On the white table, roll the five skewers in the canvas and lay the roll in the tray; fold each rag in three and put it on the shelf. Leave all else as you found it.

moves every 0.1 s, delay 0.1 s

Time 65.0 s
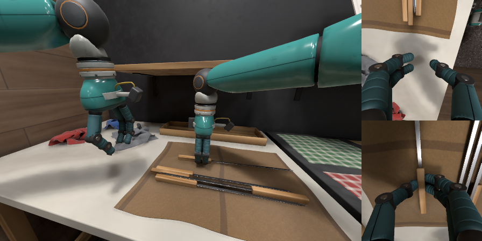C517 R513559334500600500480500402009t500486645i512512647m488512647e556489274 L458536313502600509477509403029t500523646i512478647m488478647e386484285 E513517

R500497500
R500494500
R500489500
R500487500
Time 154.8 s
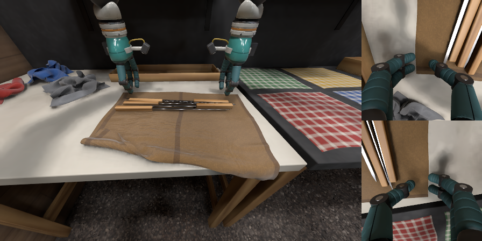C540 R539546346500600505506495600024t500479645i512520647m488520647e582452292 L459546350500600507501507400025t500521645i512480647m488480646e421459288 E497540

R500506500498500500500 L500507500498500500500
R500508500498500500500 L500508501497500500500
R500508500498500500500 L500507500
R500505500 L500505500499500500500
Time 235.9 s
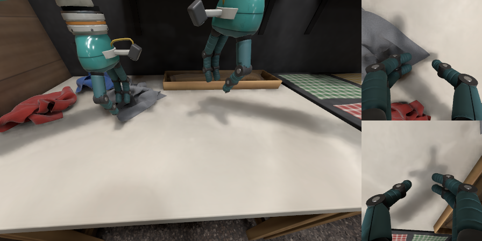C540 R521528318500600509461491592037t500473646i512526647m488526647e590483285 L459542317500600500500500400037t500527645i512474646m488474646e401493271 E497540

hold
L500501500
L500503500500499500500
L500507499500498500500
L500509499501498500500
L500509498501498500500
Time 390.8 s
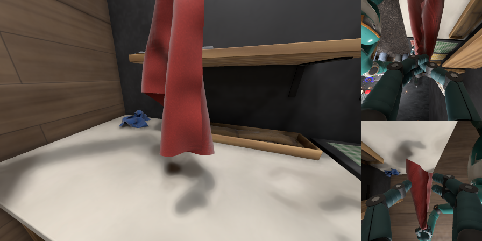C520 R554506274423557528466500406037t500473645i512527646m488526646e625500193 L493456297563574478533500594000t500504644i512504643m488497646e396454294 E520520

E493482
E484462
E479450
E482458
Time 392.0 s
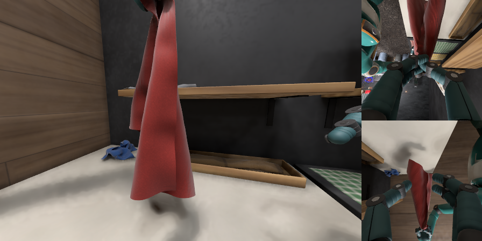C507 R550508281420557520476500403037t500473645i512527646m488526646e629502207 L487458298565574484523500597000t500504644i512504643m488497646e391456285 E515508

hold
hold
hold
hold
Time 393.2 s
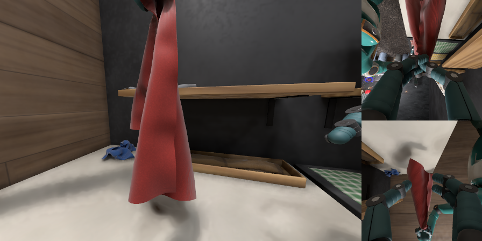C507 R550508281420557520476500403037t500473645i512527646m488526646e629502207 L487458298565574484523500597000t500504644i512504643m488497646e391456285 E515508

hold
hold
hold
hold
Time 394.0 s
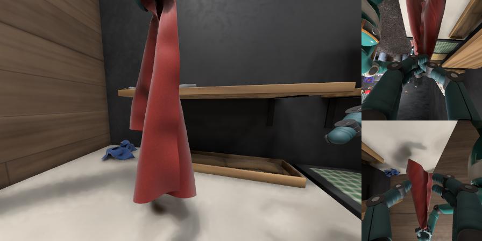C507 R550508281420557520476500403037t500473645i512527646m488526646e629502207 L487458298565574484523500597000t500504644i512504643m488497646e391456285 E515508

hold
hold
hold
hold
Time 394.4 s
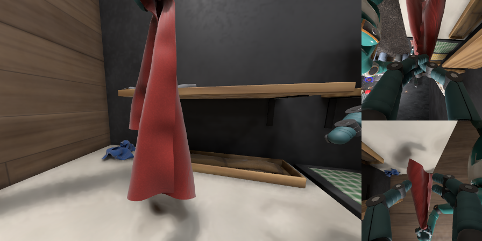C507 R550508281420557520476500403037t500473645i512527646m488526646e629502207 L487458298565574484523500597000t500504644i512504643m488497646e391456285 E515508

hold
hold
hold
hold
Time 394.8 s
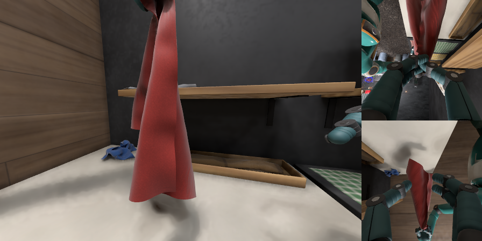C507 R550508281420557520476500403037t500473645i512527646m488526646e629502207 L487458298565574484523500597000t500504644i512504643m488497646e391456285 E515508

hold
hold
hold
hold
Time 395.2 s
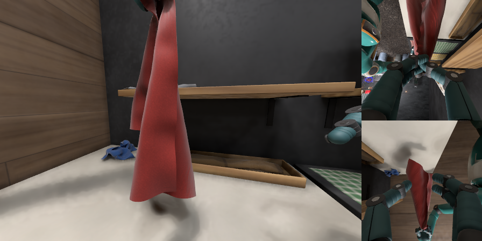C507 R550508281420557520476500403037t500473645i512527646m488526646e629502207 L487458298565574484523500597000t500504644i512504643m488497646e391456285 E515508

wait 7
R496502501500499502500
R492504501501498504500
R486507502502497507500 L500500500
R481509502502496510500
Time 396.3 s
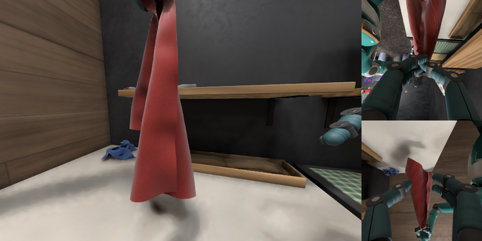C507 R548509281417553519478500402037t500473645i512527646m488526646e627506208 L487458298565574484523500597000t500504644i512504643m488497646e391456285 E515508

R479511502502496511500
R479511503502496511500
R479511503502495511500
R478511503502495512500
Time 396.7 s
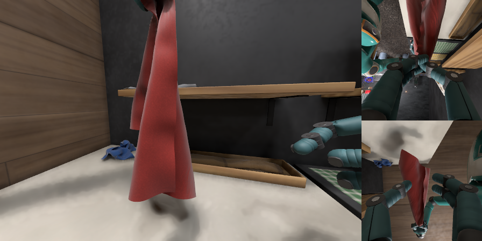C507 R538513282409538514484500401037t500473645i512527646m488526646e620518210 L487458298565574484523500597000t500504644i512504643m488497646e391456285 E515508

R478509502502496511500
R478509501502497510500
R478507501501497509500
R477506501500497507500e485514506
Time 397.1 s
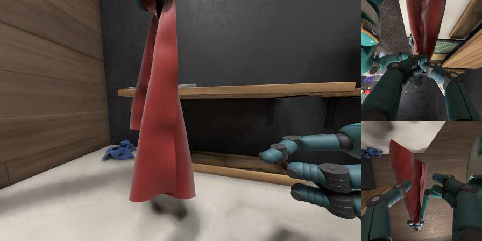C507 R528517283403522509491500400037t500473645i512527646m488526646e612529212 L487458298565574484523500597000t500504644i512504643m488497646e391456285 E515508

R477505500501497506500e486512506
R477504500501497507500e484513505
R477505500500497507500e483514505
R476504499500497507500
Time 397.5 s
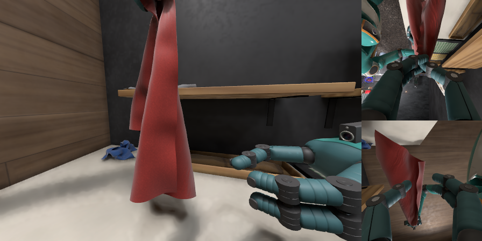C507 R518519283401512505495500400037t500473645i512527646m488526646e605534215 L487458298565574484523500597000t500504644i512504643m488497646e391456285 E515508

R476505499500497507500
R477504500501498506500
R483503500501498504500
R489502500500499503500
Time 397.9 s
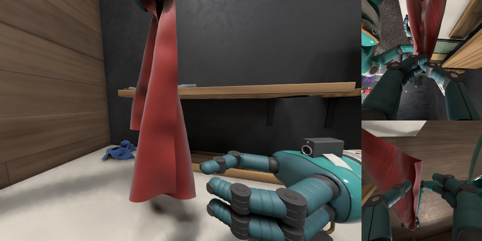C507 R507520282400501500500501400037t500473645i512527646m488526646e597540217 L487458298565574484523500597000t500504644i512504643m488497646e391456285 E515508

R495501500
hold
hold
R499500500
R497500501
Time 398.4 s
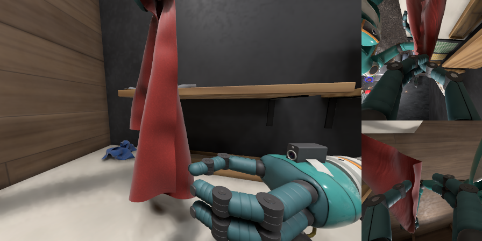C507 R506521282400500500500500400037t500473645i512527646m488526646e595541217 L487458298565574484523500597000t500504644i512504643m488497646e391456285 E515508

R495501501
R493501501
R492500502
R492500502
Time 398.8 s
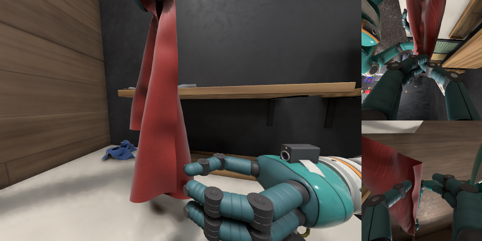C507 R503521283400500500500500400037t500473645i512527646m488526646e594541218 L487458298565574484523500597000t500504644i512504643m488497646e391456285 E515508

R492501502
R492501502
R493501501
R493501500
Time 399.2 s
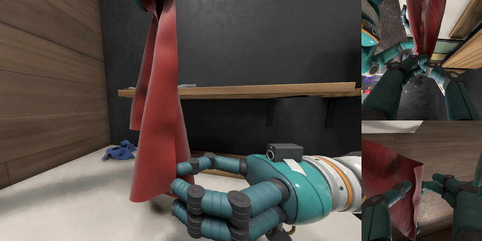C507 R500521283400500500500500400037t500473645i512527646m488526646e592542220 L487458298565574484523500597000t500504644i512504643m488497646e391456285 E515508

R492500500
R492500500e499499504
R494501500
R497500501
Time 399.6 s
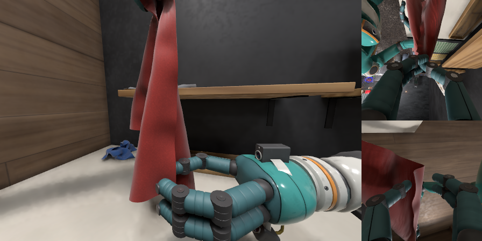C507 R496521283400500500500500400037t500473645i512527646m488526646e591542221 L487458298565574484523500597000t500504644i512504643m488497646e391456285 E515508

hold
R499500500
hold
hold
R500500501t500504500i500496500m500496500
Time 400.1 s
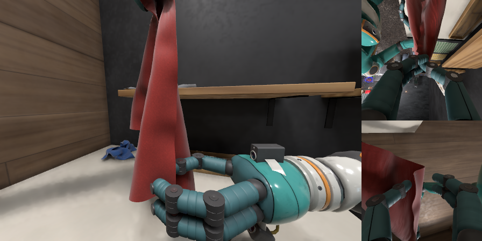C507 R496521283400500500500500400037t500473645i512527646m488526646e591542221 L487458298565574484523500597000t500504644i512504643m488497646e391456285 E515508

Ri500495500m500495500
R500500501t500504500
R500500502t500504500i500495500m500495500
Rt500504500i500495500m500495500
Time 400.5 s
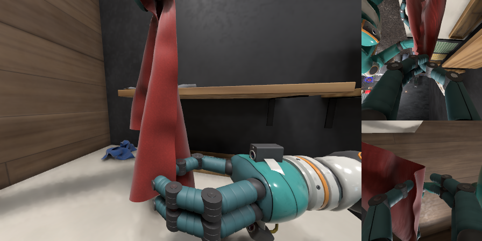C507 R495521284400500500500500400027t500477645i512522646m488521646e590542222 L487458298565574484523500597000t500504644i512504643m488497646e391456285 E515508

R500500501t500504500i500495500m500495500
R500500501t500504500i500495500m500495500
R500500502t500504500i500495500m500495500
Rt500504500i500495500m500495500
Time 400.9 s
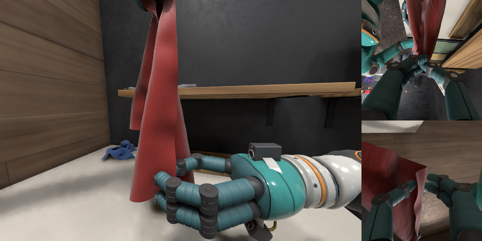C507 R495521284400500500500500400016t500482645i512516646m488516646e590541222 L487458298565574484523500597000t500504644i512504643m488497646e391456285 E515508

R500500501t500504500i500495500m500495500
R499500502t500504500i500495500m500495500
Rt500504500i500495500m500495500
Rt500504500i500495500m500495500
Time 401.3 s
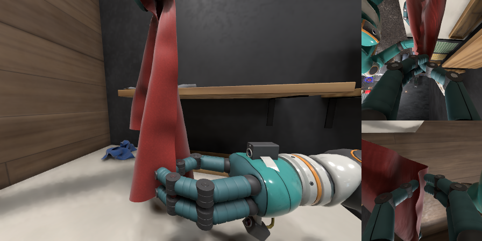C507 R495521285400500500500500400006t500487645i512510647m488510647e590541223 L487458298565574484523500597000t500504644i512504643m488497646e391456285 E515508

Rt500504500i500495500m500495500
Rt500504500i500495500m500495500
Rt500504500i500495500m500495500
Rt500505500i500494500m500494500
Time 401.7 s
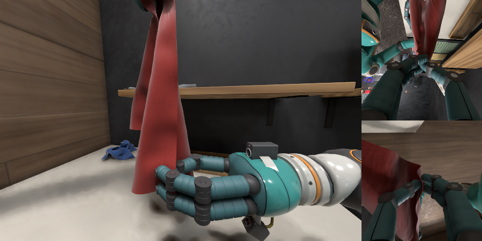C507 R495521285400500500500500400000t500490646i512507648m488506648e590541223 L487458298565574484523500597000t500504644i512504643m488497646e391456285 E515508

Rt500502499i500496499m500496499
Rt500512494i500490495m500490495
Rt500522489i500482491m500482491
Rt500529484i500478488m500477487
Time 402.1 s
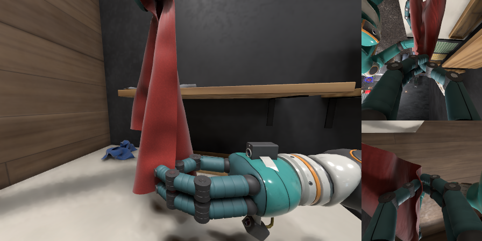C507 R495521285400500500500500400000t500490646i512505647m488506648e590541223 L487458298565574484523500597000t500504644i512504643m488497646e391456285 E515508

Rt500528484
hold
hold
hold
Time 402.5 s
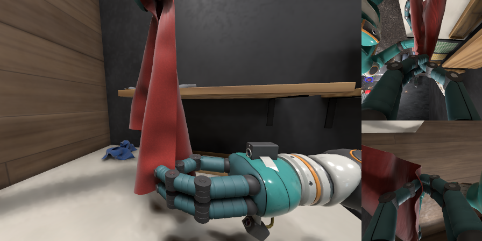C507 R495521285400500500500500400000t500490646i512504647m488506648e590541223 L487458298565574484523500597000t500504644i512504643m488497646e391456285 E515508

hold
hold
hold
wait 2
R504499500500500498500 L497502500
